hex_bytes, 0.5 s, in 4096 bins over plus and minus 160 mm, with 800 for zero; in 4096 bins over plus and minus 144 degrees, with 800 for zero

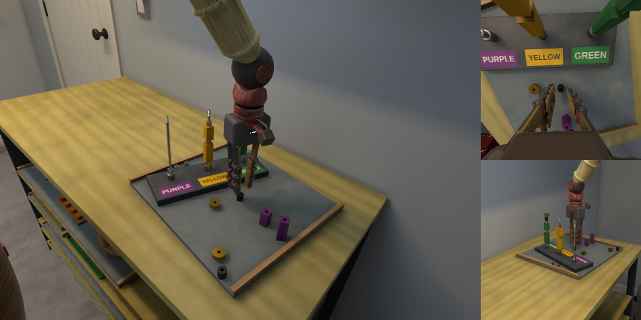R 37 429 562, 0 100 0, 87 0 48, 27. Base. Camera 496, 4 54 84, 100 -8 0

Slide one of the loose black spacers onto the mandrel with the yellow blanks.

80A7FF881800800800CBF800800800
